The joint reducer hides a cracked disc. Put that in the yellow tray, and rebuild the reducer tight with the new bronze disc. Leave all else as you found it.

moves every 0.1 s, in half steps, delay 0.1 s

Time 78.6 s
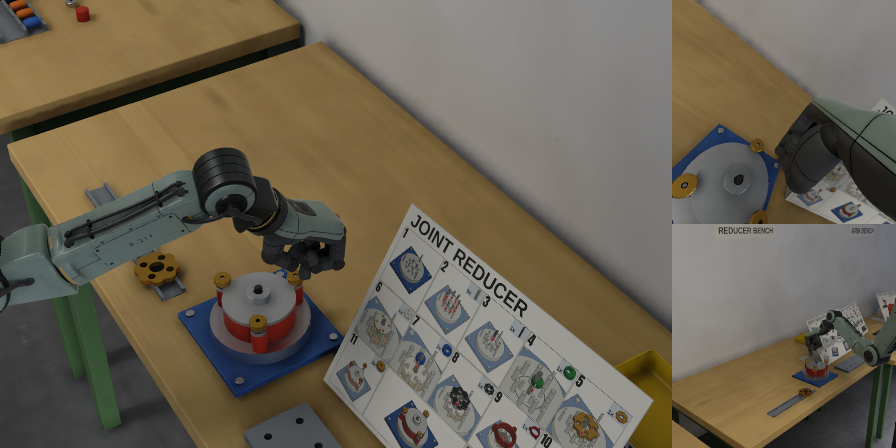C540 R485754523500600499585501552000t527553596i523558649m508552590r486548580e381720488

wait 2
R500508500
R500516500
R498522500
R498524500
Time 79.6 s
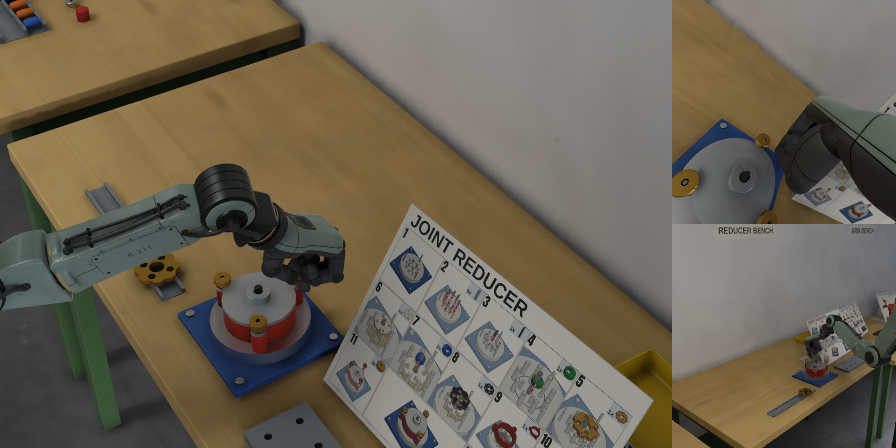C540 R485760523499600499585501553000t527553596i523558649m508552590r486548580e379720488

R506502548
R491500554
R478498545
R462500530i500499499
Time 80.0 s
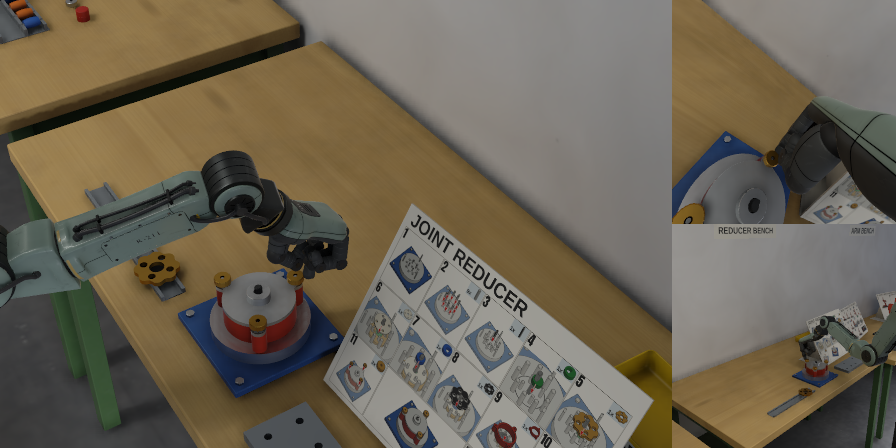C540 R486761533499600499585501552000t527553596i523559649m508552590r486548580e381719492

R447500513i500499500
R432502501
R418504494i500499500
R410504493i500499500
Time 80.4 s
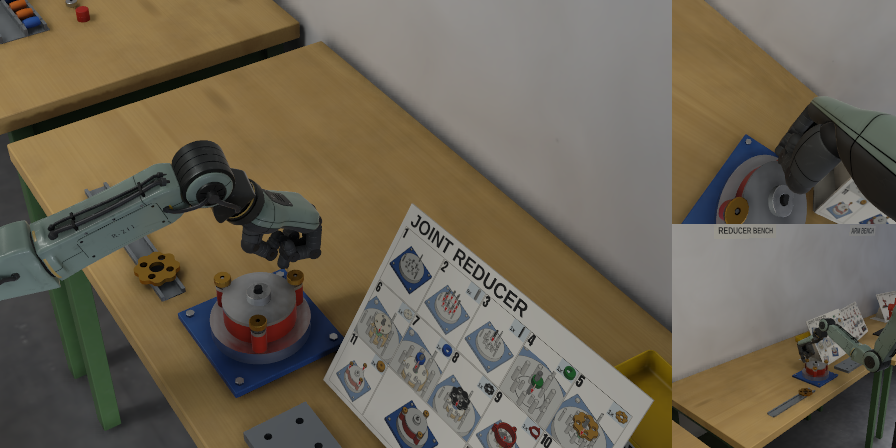C540 R475761537500600499585500552000t527553596i523558649m508552590r486548580e372723491

R414502496
R422504494
R437504479i500501500
R454502464
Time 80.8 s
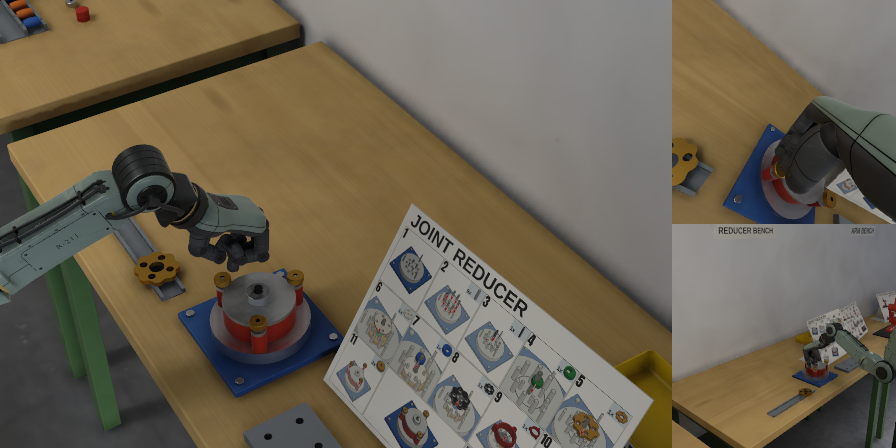C540 R456762536501600499585500552000t527553596i523557649m508552590r486548580e355729487

R482500453
R511500446i499502501
R540500464i499502501
R554502493i499503501
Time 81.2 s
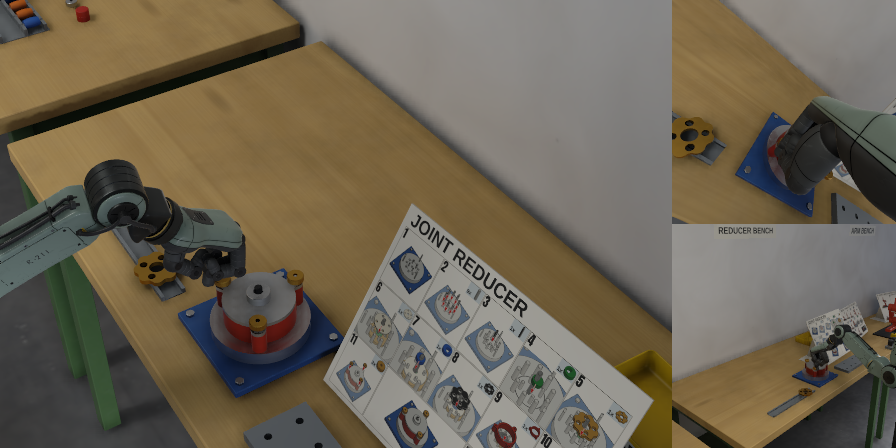C540 R450762527500600499585500553000t527552597i524555648m508552590r486548580e349730483

R545500524500500500500i499505502
R524500547
R492500550i499505502
R464498536
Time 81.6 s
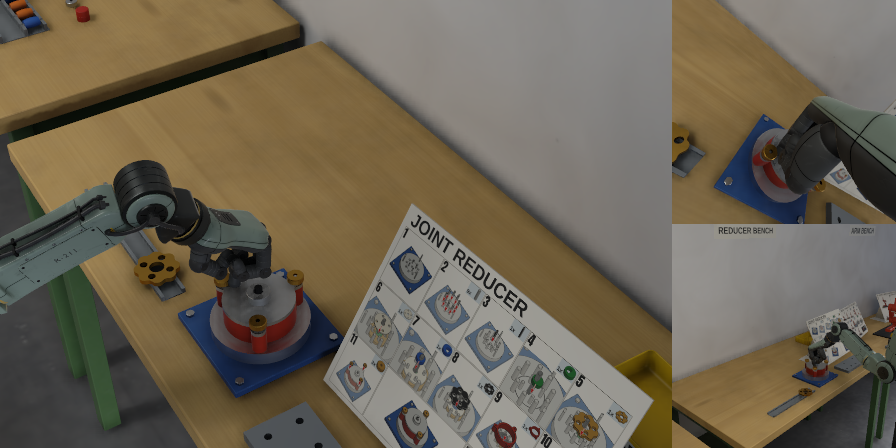C540 R459762530500600500585501552000t527552597i523558649m508552590r486548580e357728486

R454498504
R457500476i500501500
R482502455i500499500
R511502446i500496499
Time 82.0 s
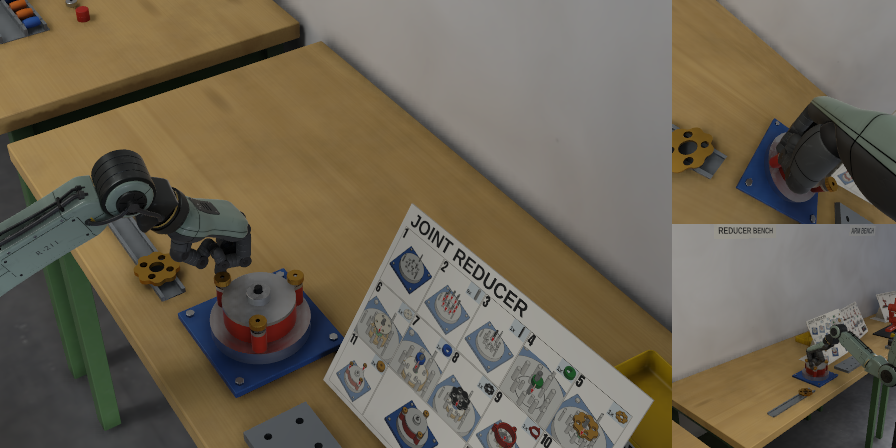C540 R450762533500600500585500553000t527553596i522566651m508552590r486548580e350730484

R541502450i499493498
R564504459i498492498
R567502478496508498500i497493498
R559500491i498494498
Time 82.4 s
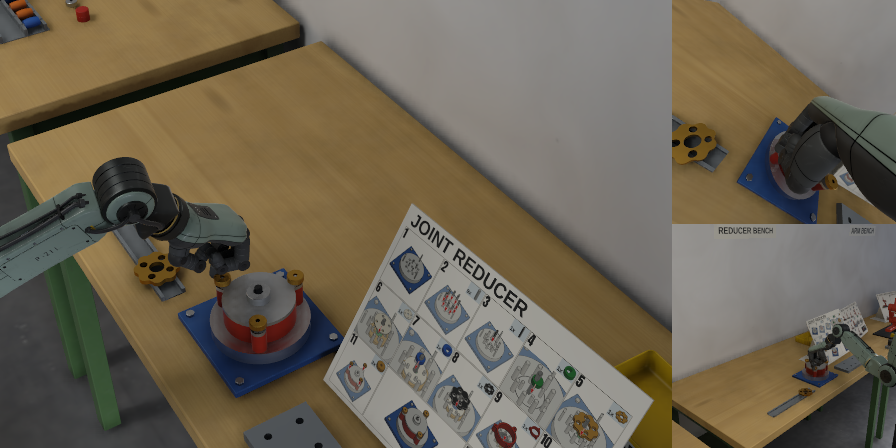C540 R451762532498600502583501556000t527553596i525560650m508552590r486548580e353729484

R530496498
R486500505i499494498
R454500504i500495498
R444500489
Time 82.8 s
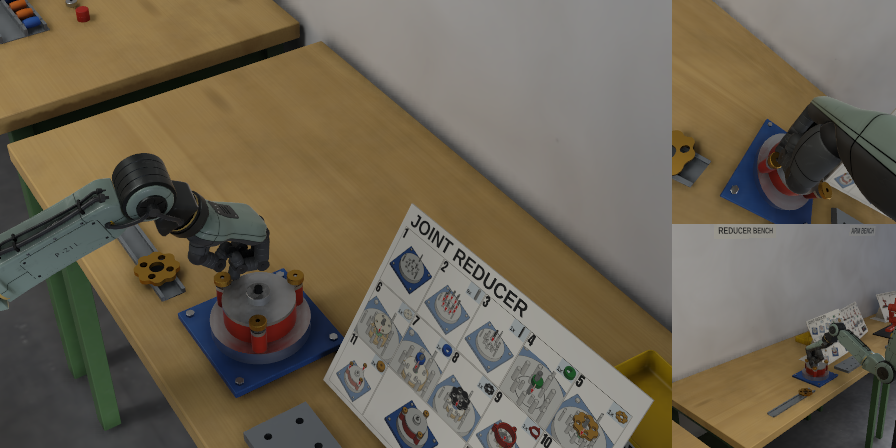C540 R457762532500600500585500552000t527553596i523561650m508552590r486548580e355729486

R465504466498498502500i500490497
R501504442i501487496
R538500454i500495498
R555500485i500497499
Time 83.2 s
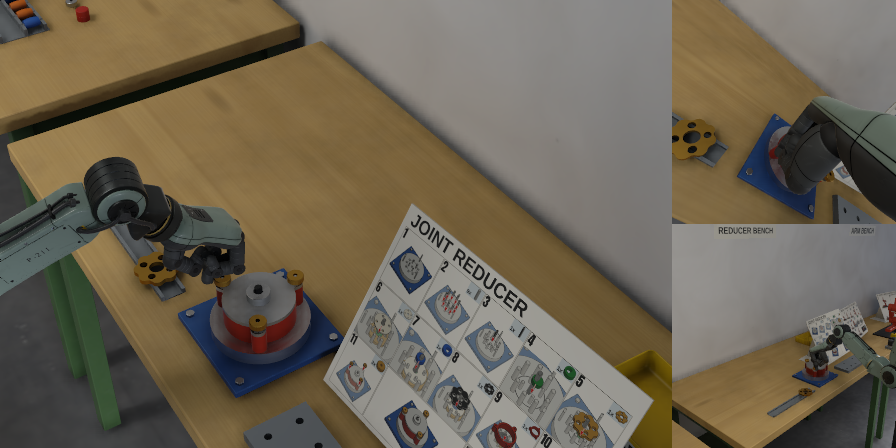C540 R450762528500600500585500553000t527552597i524555648m508552590r486548580e349730483

R545500524i499500500
R524500545i500502501
R492498548i499503501
R462498536
